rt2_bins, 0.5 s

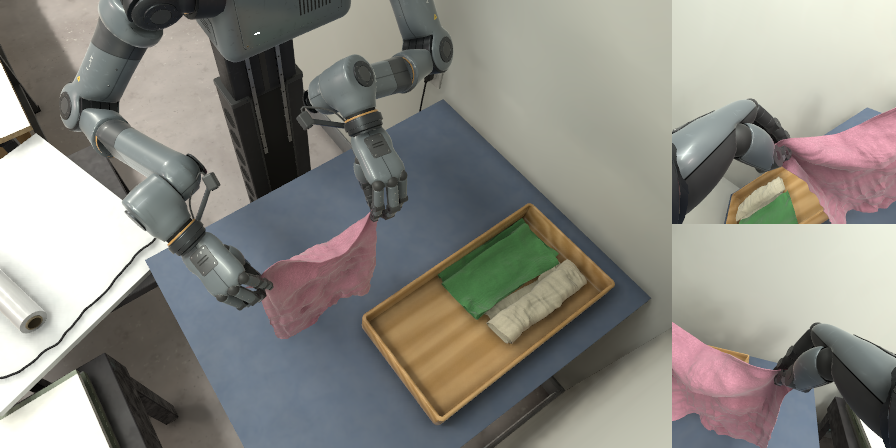R 497 -291 1133, 25 45 -86, 97 -10 23, 0, tips 16 41 125, 24 51 125, 6 49 125, -13 48 121. L 500 -62 1177, 31 -14 -94, -95 4 -32, 0, tips 16 -45 121, 24 -54 124, 6 -55 124, -13 -51 121. Base. Camera 863 -362 1938, -43 26 -87, 54 84 -1

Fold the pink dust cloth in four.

0 117 160 132 107 126 121 255 128 128 128 128 128 128 128 128 128 128 128 128 118 169 108 145 132 134 255 128 128 128 128 128 128 128 128 128 128 128 128 128 128 128
